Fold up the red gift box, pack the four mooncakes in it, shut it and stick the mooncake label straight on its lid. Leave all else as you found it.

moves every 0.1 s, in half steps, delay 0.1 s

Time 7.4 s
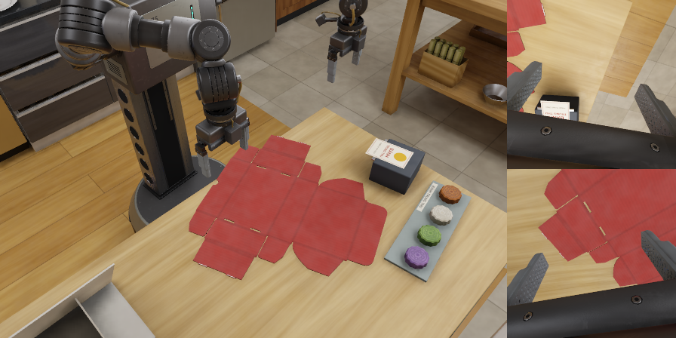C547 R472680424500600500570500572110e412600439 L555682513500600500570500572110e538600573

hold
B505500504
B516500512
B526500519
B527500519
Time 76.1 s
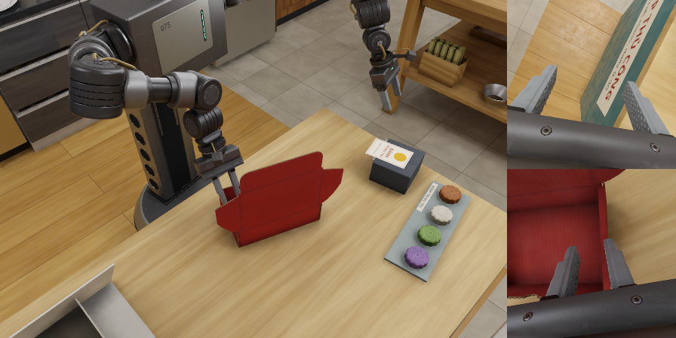C547 R474712426531590469419508442030e410622414 L607718525535590476444500417078e562634596

R515500567536438494500 L633510560502504502500
R511502545524460495500 L629510561502504502500
R506500521510482497500 L623510559502506502500
L606506549
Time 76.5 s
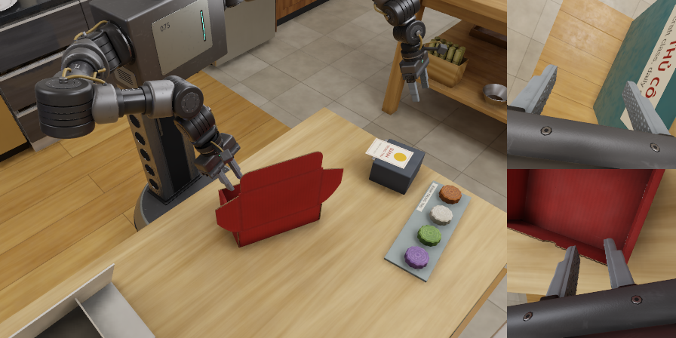C547 R476712435539592493439520423030e400627410 L632720537532592476441500419078e563640592

L584506537
R498500498502500500500 L551502521500502498500
R498500498
L504498500
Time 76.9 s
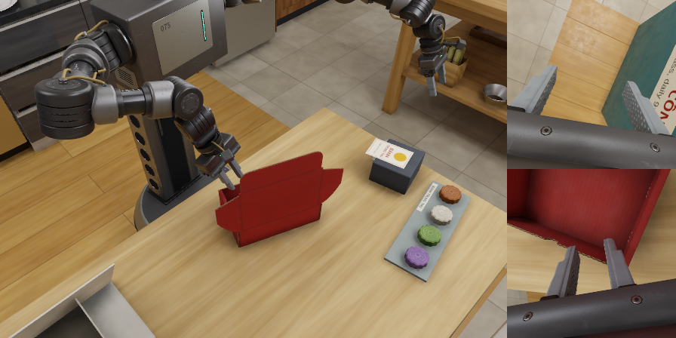C547 R476713435539592494439521423030e400627410 L644721543532592476440500420078e563646583

hold
hold
B500500498
B501500491
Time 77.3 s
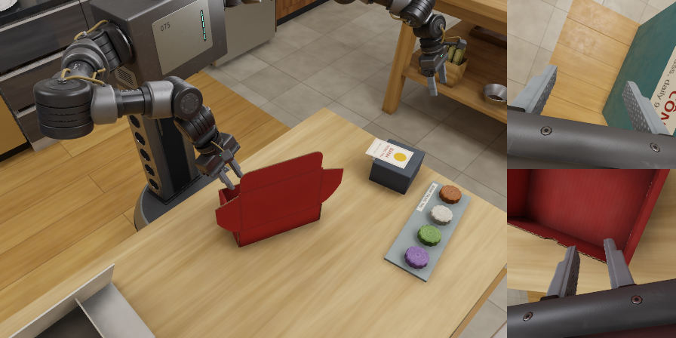C547 R476712435539592494439521423030e400627410 L644721543532591476440500420078e563646583

B503500479
R498500498 L498498496 B505500466
L499498492 B506500454
R498502496 B508500445
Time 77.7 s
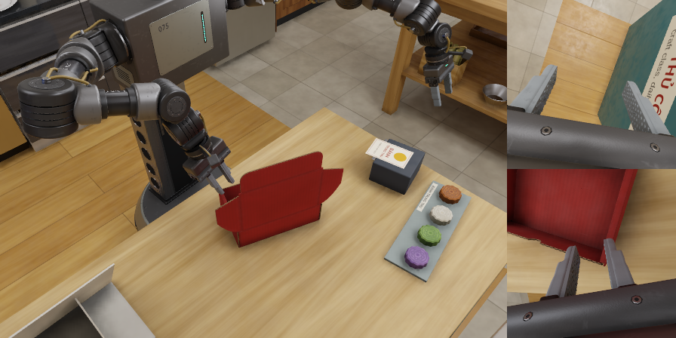C547 R468712430538592491434521428030e392627410 L643721524530591473434500425078e565646573

L498500496 B509500437
R498500500 B510499430
L498500498 B510499426
B510499422
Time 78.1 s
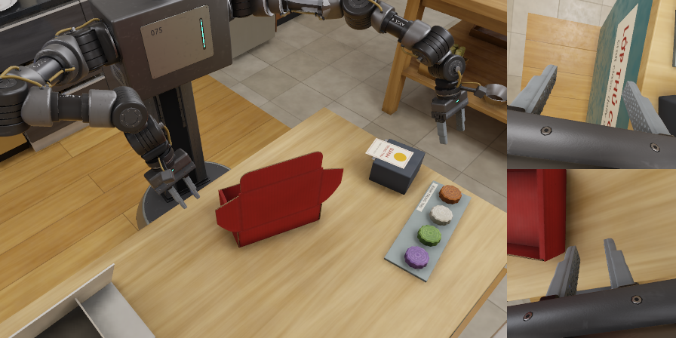C547 R444713419536592484421521442030e367627414 L634721476524591468421500439078e567647542

L498498498502500500500 B510499423
R498498500 B510499425
B510499429
B509499434
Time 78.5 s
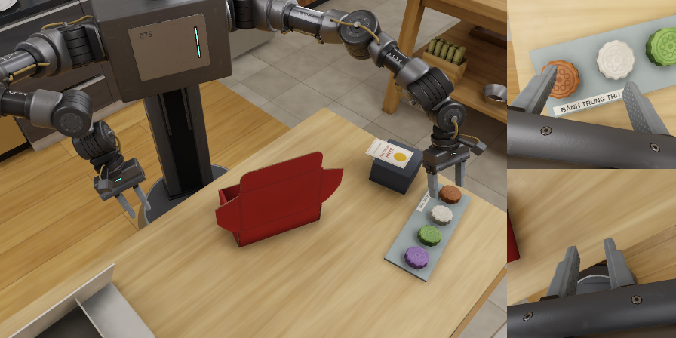C547 R410713411531592475409521464030e331628429 L609721420516592464408500461078e558647495

B508499442
R500500502 L502498502 B506499453
L504498504 B505500463
B503500474
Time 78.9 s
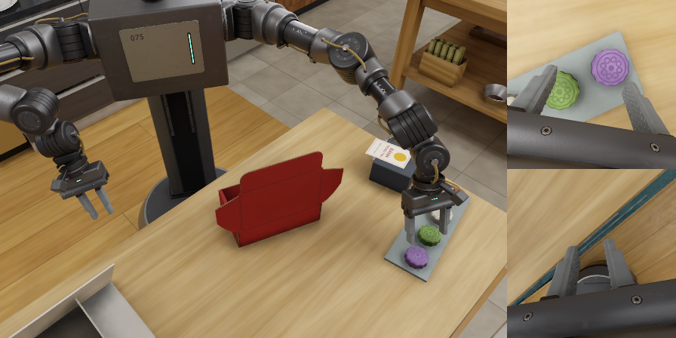C547 R392713411527592471405521477030e318628438 L590721392511592462403501474078e551647475

R504500500 L502500504 B501500488
L505500506
R504498502
hold
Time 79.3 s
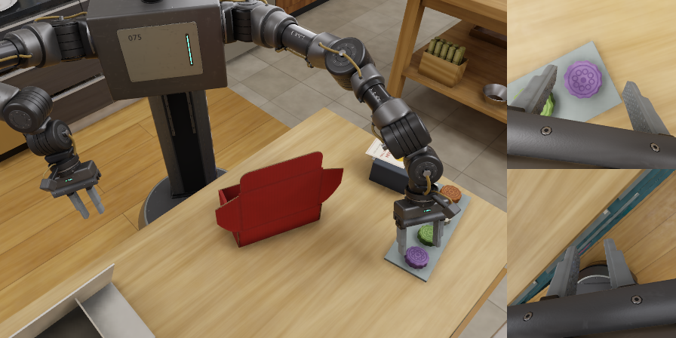C547 R388713412526592471404521480030e313628442 L586721387509592461403500477078e548647469

hold
hold
hold
hold
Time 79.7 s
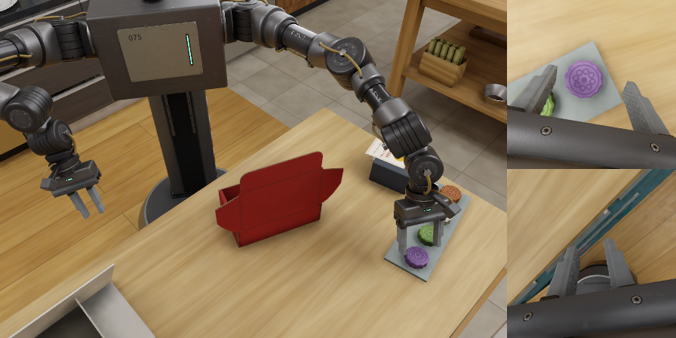C547 R388713412526592471404521480030e313627442 L585721387509592461403500477078e548647469

L502494504
L502488504500498500500
L500488504
hold
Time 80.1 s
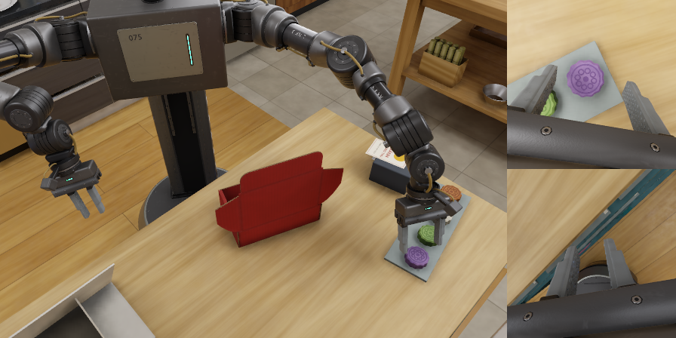C547 R388713412526592471404521480030e313627442 L586720387510592461403500477078e549646470

hold
hold
L506528497
L510554497e482548482
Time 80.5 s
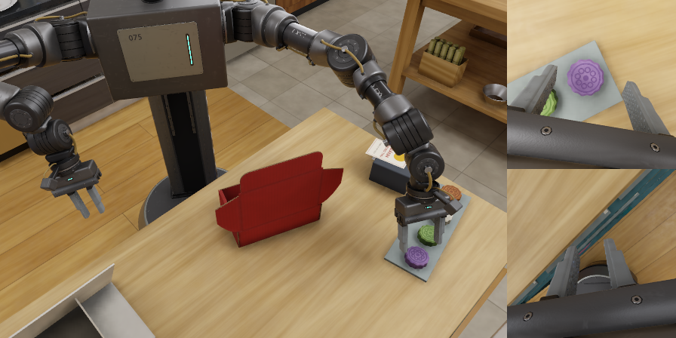C547 R388712412526592471404521480030e313627442 L586720387510592461403500477078e549645470

L510572497
L506566497
L502546500
L500516500498500500500
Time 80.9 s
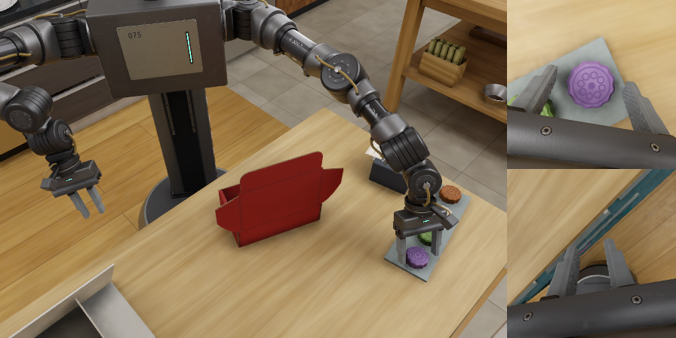C547 R388713412526592471404521480030e313627441 L587733387509592462403500477078e545657466

hold
hold
hold
L500500500500500500472
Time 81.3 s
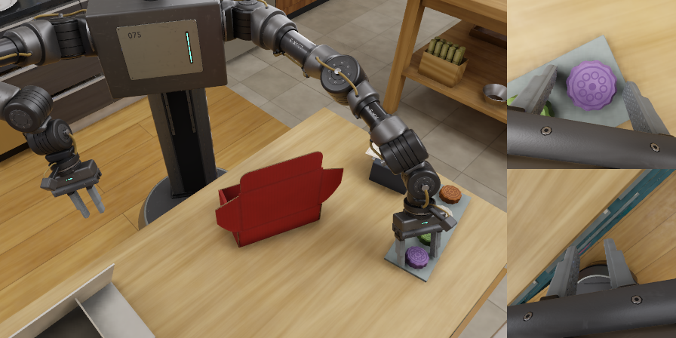C547 R388712412526592470404521480030e313627441 L587733387509592461403500477078e546657467

hold
L500498502
hold
hold
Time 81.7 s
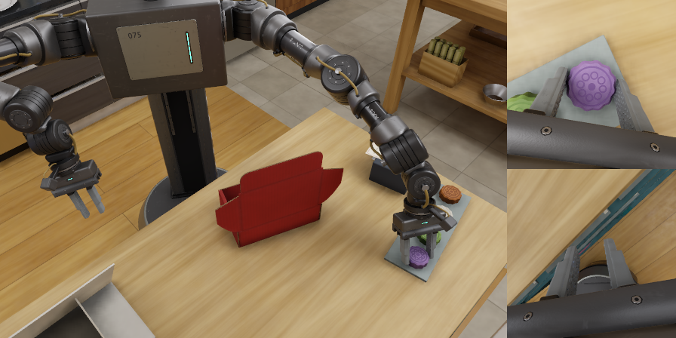C547 R388712412526592470404521480030e313627441 L587733387509592461403500477053e546656467

hold
L500484500
L500458500500500500496
L497426506
L488402519
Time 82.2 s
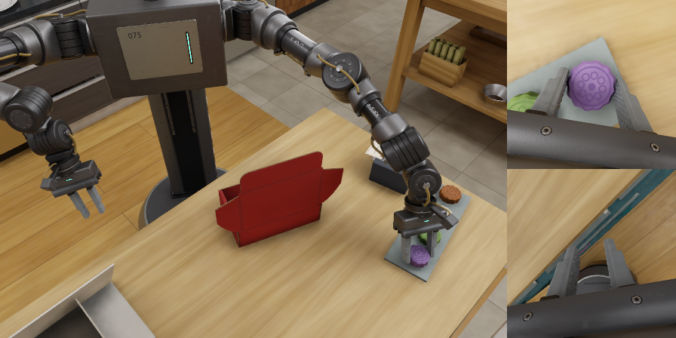C547 R388713412526592471404521480030e313627441 L588729387509592461403500477053e548651468

L474410543502498500500
L457442569502498502500e580452592
L445472586500498502500e588482611
L436486601500498502500
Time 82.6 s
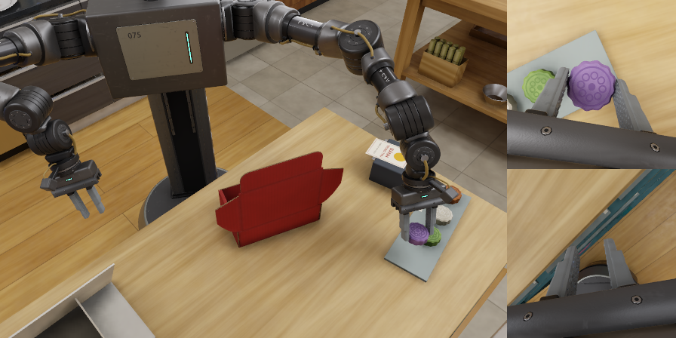C547 R388713412526592471404521480030e313627441 L581714396510592461403500475052e562640485

L428492614500496500500
L420496619
L412496616502496502500
L398500599502496502500e519490550
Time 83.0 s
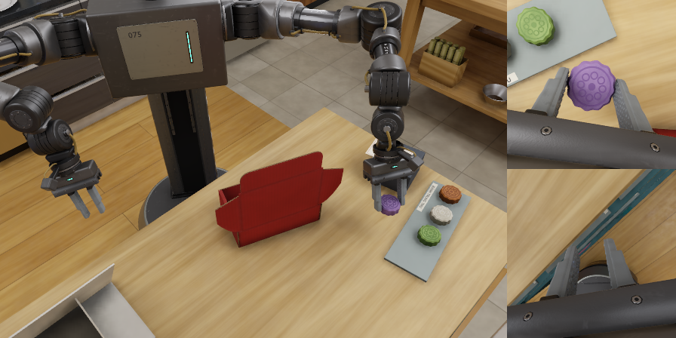C547 R388713412526592471404521480030e313627441 L570713415512591461404501473052e572640501

L384500579502494502500
L370502544
L362500511502496502500e462476424
L359502481502496502500e436454392
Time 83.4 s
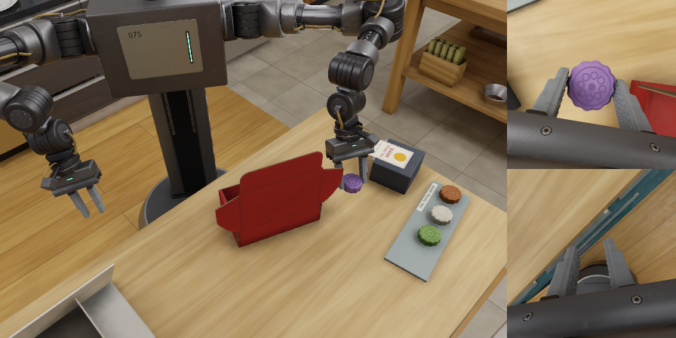C547 R388712412526592470404521480030e313627441 L548712431512591461404500470052e574638506

L359502465502494502500e417450378
L361500457e402458376
L362500454500496500500e393466383
L364500454500496500500e386470394
